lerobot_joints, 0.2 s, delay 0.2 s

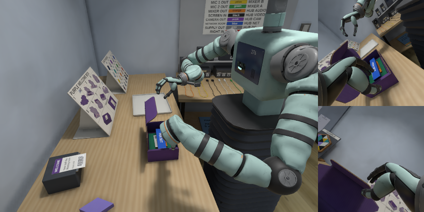R joints 40 51 -63 139 3 -85 118, 427 -77 240, 60 34 -73, 76 3 64, 27, tips 13 18 104, 17 58 106, 4 57 105. L joints 27 36 -22 102 107 -93 -16, 415 129 119, -8 -16 -98, -16 98 -15, 37, tips 12 -15 105, 17 -64 105, 4 -65 105. Torso joints 297. Base. Camera 509 669 590, -8 -87 -48, -99 10 -2
{"right_j1.pos": 40.0, "right_j2.pos": 51.1, "right_j3.pos": -63.3, "right_j4.pos": 138.9, "right_j5.pos": 3.0, "right_j6.pos": -85.3, "right_j7.pos": 117.5, "right_grip.pos": 34, "right_thumb_x.pos": 12.8, "right_thumb_y.pos": 18.2, "right_thumb_z.pos": 104.3, "right_index_x.pos": 17.1, "right_index_y.pos": 58.2, "right_index_z.pos": 105.6, "right_middle_x.pos": 4.0, "right_middle_y.pos": 57.4, "right_middle_z.pos": 104.8, "left_j1.pos": 27.1, "left_j2.pos": 35.6, "left_j3.pos": -21.8, "left_j4.pos": 101.6, "left_j5.pos": 107.4, "left_j6.pos": -93.0, "left_j7.pos": -16.4, "left_grip.pos": 46, "left_thumb_x.pos": 12.1, "left_thumb_y.pos": -14.6, "left_thumb_z.pos": 104.7, "left_index_x.pos": 17.5, "left_index_y.pos": -64.3, "left_index_z.pos": 105.1, "left_middle_x.pos": 3.7, "left_middle_y.pos": -64.5, "left_middle_z.pos": 105.1, "t1.pos": 297.3, "forward.pos": 0.0, "left.pos": 0.0, "turn_left.pos": 0.0}

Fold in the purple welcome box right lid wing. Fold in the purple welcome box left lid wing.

{"right_j1.pos": 33.9, "right_j2.pos": 75.5, "right_j3.pos": -54.5, "right_j4.pos": 132.5, "right_j5.pos": -3.1, "right_j6.pos": -28.4, "right_j7.pos": 126.1, "right_grip.pos": 46, "right_thumb_x.pos": 12.7, "right_thumb_y.pos": 14.8, "right_thumb_z.pos": 104.2, "right_index_x.pos": 17.9, "right_index_y.pos": 64.5, "right_index_z.pos": 105.4, "right_middle_x.pos": 4.0, "right_middle_y.pos": 64.4, "right_middle_z.pos": 104.8, "left_j1.pos": 23.3, "left_j2.pos": 38.2, "left_j3.pos": -16.1, "left_j4.pos": 97.8, "left_j5.pos": 114.7, "left_j6.pos": -85.2, "left_j7.pos": -3.0, "left_grip.pos": 45, "left_thumb_x.pos": 12.2, "left_thumb_y.pos": -14.3, "left_thumb_z.pos": 103.8, "left_index_x.pos": 18.0, "left_index_y.pos": -64.6, "left_index_z.pos": 105.1, "left_middle_x.pos": 3.7, "left_middle_y.pos": -64.0, "left_middle_z.pos": 104.8, "t1.pos": 297.9, "forward.pos": 0.1, "left.pos": 0.0, "turn_left.pos": 0.0}
